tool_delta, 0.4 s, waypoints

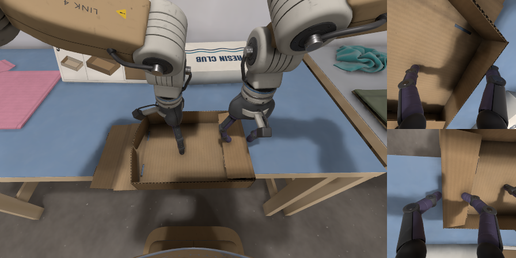R 122 365 254, 0 100 0, -100 0 -2, 39, tips 0 -28 146, 0 28 147. L -68 406 313, -8 99 15, -45 -17 88, 126, tips 0 74 146, 0 -75 146. Base. Head 0 52. Camera 1235, 0 79 61, 100 0 0

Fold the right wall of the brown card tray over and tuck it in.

R500499512501500499499t500500500i500498500 L499499507495500500491t500498501i500511504 B500500500
